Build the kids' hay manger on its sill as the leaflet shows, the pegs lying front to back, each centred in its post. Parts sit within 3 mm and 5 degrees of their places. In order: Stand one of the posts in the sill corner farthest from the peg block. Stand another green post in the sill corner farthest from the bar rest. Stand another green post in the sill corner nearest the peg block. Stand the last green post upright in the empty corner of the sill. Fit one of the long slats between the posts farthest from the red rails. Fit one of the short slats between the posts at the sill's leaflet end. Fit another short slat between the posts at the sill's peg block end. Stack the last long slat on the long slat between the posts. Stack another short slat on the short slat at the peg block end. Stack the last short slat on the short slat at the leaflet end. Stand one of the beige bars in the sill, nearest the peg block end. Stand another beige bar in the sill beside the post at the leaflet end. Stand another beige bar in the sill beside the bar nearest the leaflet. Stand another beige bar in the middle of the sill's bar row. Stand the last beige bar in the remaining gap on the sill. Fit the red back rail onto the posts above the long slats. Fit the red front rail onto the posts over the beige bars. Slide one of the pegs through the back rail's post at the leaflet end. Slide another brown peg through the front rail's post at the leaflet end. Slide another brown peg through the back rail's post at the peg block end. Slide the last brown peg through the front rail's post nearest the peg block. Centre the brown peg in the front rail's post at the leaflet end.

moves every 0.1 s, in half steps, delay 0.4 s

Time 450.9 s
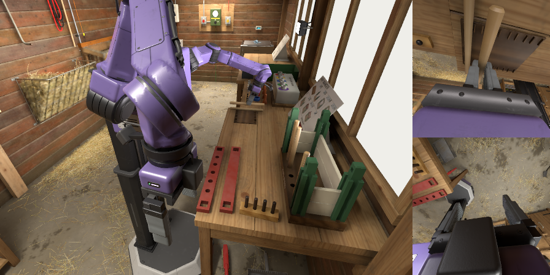C532 R487580316500600500467500406094e468491390 L567641581467594506481500402016e506559573

L505442406502494499500
L502430377503492497500
L500426356504490489500
L501426344506490480500
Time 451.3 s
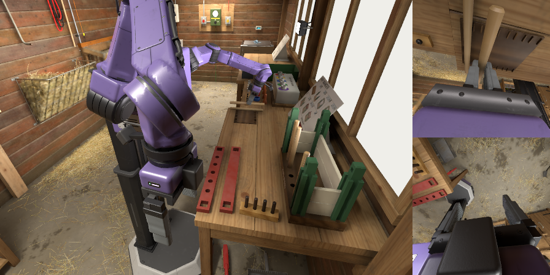C532 R487580316500600500467500406094e468491390 L567639580467594506482500402016e506559573

L498432337507490471500
L498438332505492467500
L498444331505492463500
L497448329505492461500
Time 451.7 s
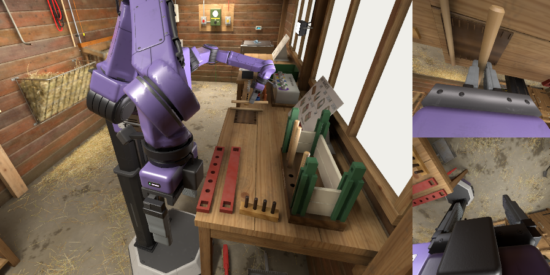C532 R488580316500600500467500406094e468491390 L567628559471595507486503401016e503561574

L498454326503490457500
L495458325503490457500
L497464324500490456500
L497466324500492454500
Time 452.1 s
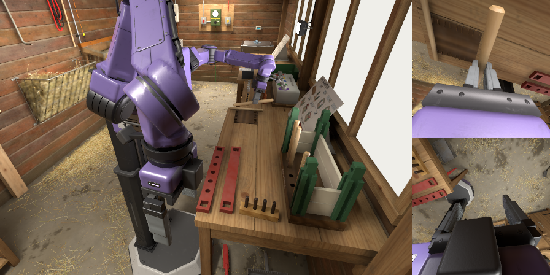C532 R487580316500600500467500406094e468491390 L567620537486599510491509401016e503561575

L498470322499492452500e599422426
L498474322501492452500
L499478319500494450500
L501482318497494449500
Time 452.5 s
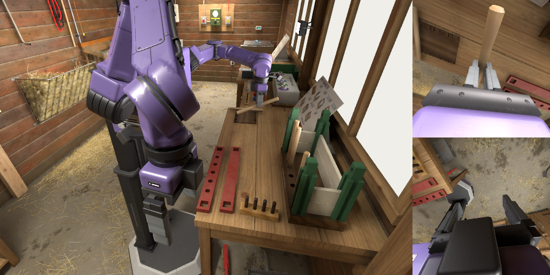C532 R487580316500600500467500406094e468491390 L567613507511599513500513401016e514551569

L504486319496496447500
L505488318496496445500
L510492319496496445500
L512496320495496443500
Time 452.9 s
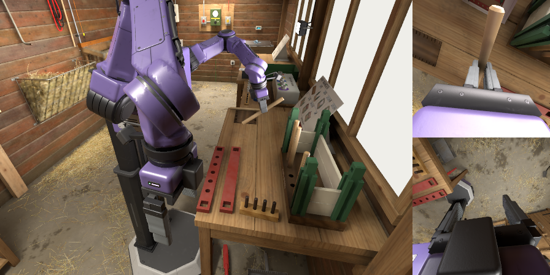C532 R488580316500600500467500406094e469491390 L568609481536592515508514401016e531538553

L520504323496498441500
L528510326495498439500
L539522334496500436500
L547530348497504438500
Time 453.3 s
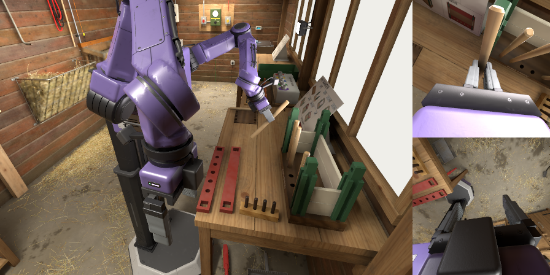C532 R488580316500600500467500406094e468491390 L569607455560578516514509401016e543531523

L553536378500506445500
L554536409501506454500
L550534441503506466500
L544530465502504475500
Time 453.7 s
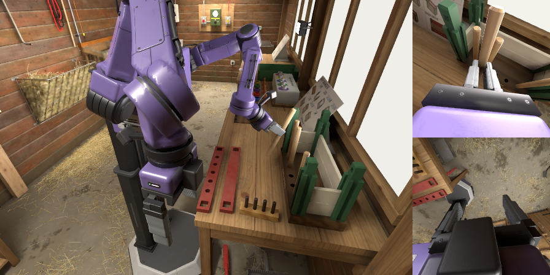C532 R487580316500600500467500406094e468491390 L574609433579559516517504402016e545532498

L531522482500504485500
hold
hold
hold
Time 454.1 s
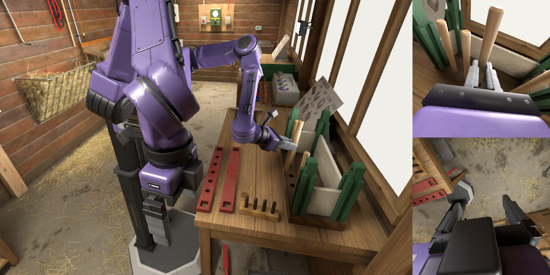C532 R487580316500600500467500406094e468491390 L581614419591539515515501401016e541539477

hold
L499502498501500497500
L499506498
L499510498
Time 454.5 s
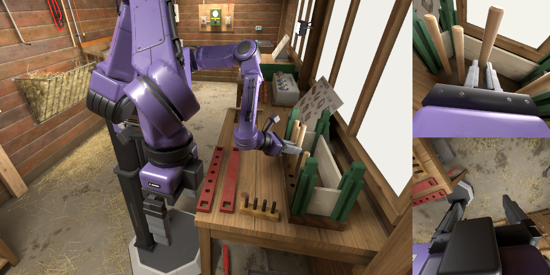C532 R488580316500600500467500406094e468491390 L584616417593534513514500401016e540543474

L500514500
L500518500
L500520500
L500524500
L500526500
